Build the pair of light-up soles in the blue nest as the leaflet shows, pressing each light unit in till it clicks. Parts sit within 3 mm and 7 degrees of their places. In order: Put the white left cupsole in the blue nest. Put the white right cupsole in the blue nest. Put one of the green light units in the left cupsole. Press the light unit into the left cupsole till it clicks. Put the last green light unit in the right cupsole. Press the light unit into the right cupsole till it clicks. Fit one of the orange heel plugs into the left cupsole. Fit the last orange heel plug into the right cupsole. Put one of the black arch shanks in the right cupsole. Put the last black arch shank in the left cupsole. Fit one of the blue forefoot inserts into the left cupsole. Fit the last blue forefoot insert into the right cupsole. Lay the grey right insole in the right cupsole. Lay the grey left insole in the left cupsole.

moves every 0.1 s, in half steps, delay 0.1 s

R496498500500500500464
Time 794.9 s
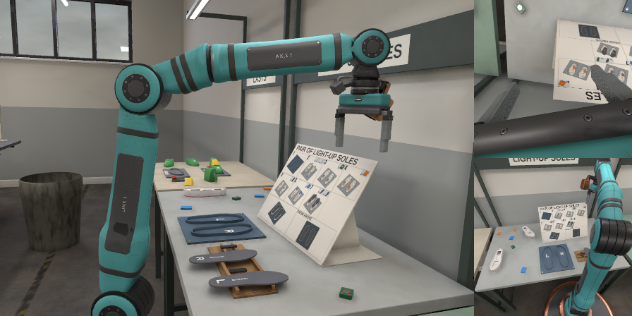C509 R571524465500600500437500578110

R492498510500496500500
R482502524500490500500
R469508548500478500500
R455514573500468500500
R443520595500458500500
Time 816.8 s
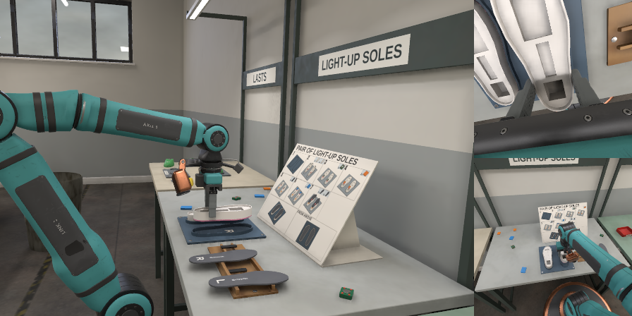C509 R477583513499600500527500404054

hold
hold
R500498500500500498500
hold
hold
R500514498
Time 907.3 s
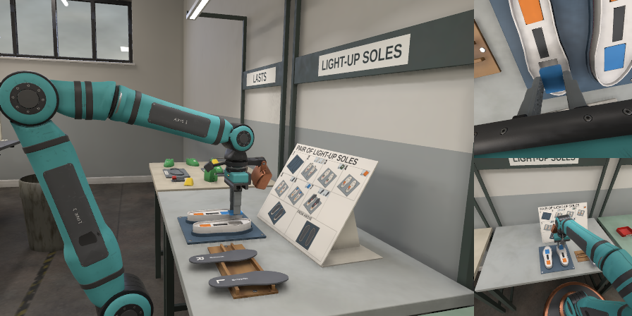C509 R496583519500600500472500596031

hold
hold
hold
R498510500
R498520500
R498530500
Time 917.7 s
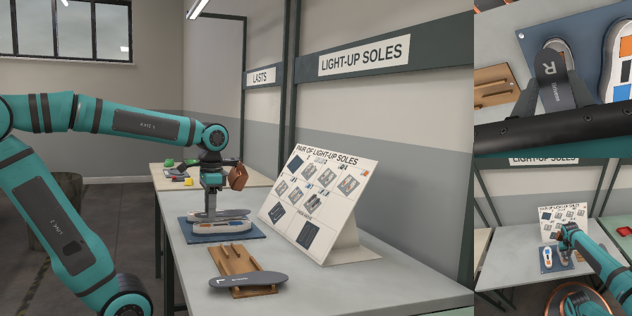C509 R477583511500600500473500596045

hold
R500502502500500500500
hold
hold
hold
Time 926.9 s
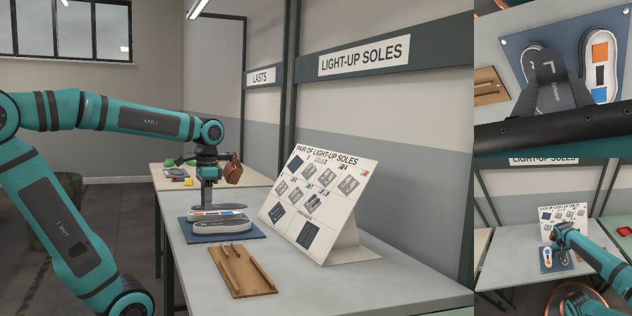C509 R472579524500600499473501596045

R479522592
R485526564
R490524538502502500500
hold
hold
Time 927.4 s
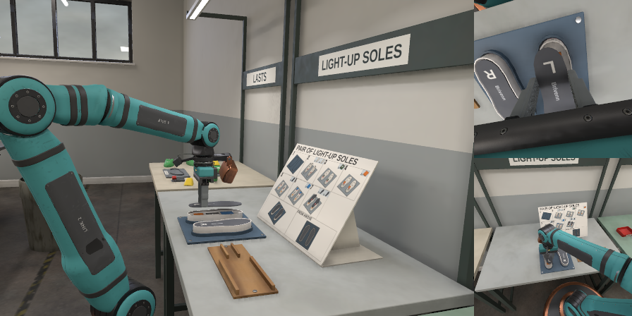C509 R469583540500600499473501596045

hold
hold
R500508500
R500518500
R500524500
R500522498
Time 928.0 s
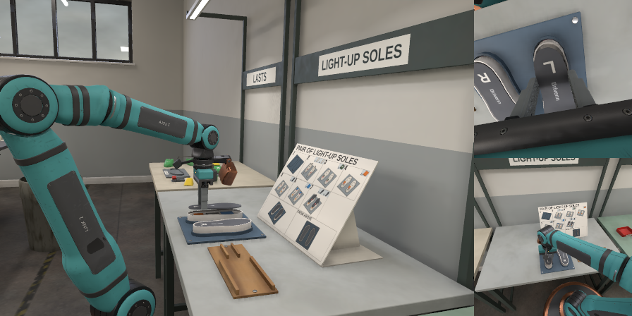C509 R469586540500600500473500596045

R500518498
R500514498
R498510500
hold
hold
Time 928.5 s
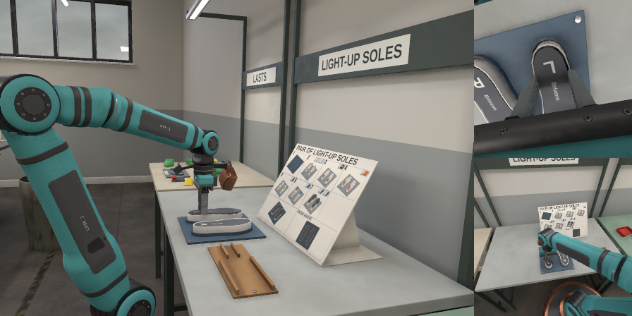C509 R469589540500600500473500596045

hold
R500498500502500500510
R500498500500500500506
hold
hold
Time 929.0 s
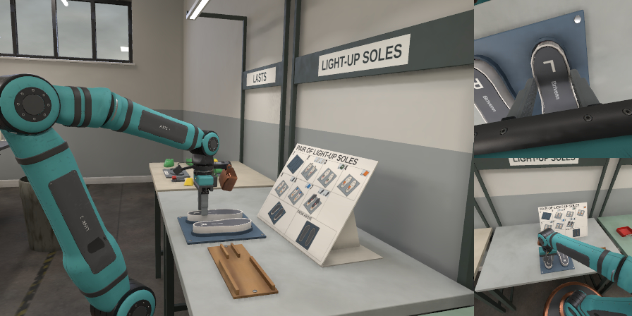C509 R469590540500600500473500596051

hold
hold
R498484498
R498468498
R498444498
R496426496500500500540
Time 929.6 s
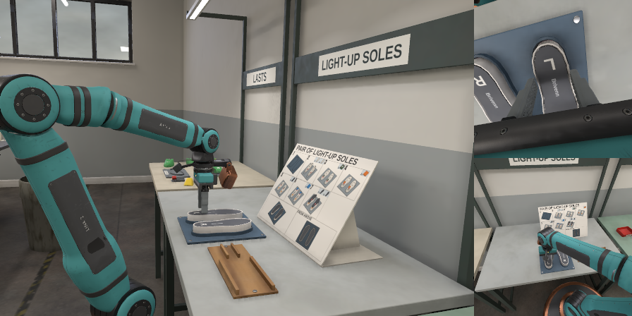C509 R469585540500600500473500596051

R490408492502500500540
R484400488500500500540
R480404484500500500531
R478416482
R480436484
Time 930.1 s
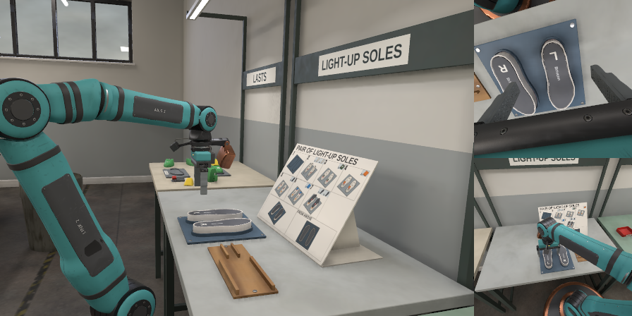C509 R466566538500600500473500596110

R484456486
R490474492
hold
hold
hold
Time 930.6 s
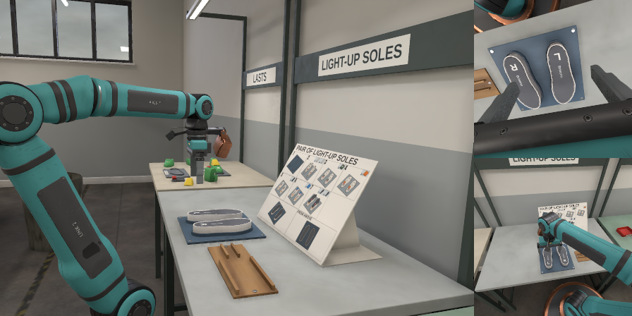C509 R464561536500600500473500596110

hold
hold
hold
hold
hold
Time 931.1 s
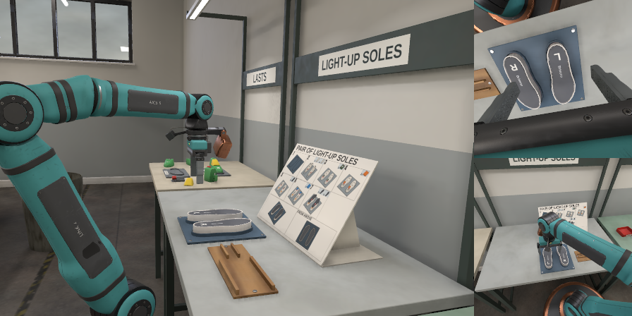C509 R464561536500600500473500596110

hold
hold
hold
hold
hold
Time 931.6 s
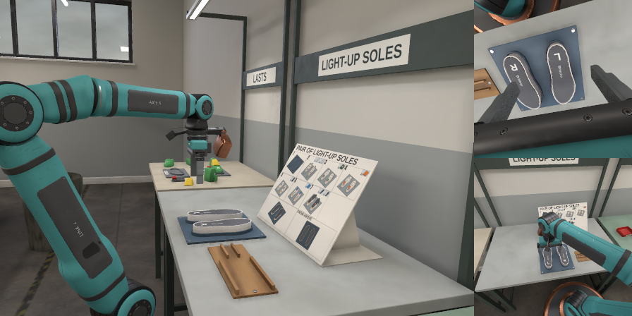C509 R464561536500600500473500596110

done
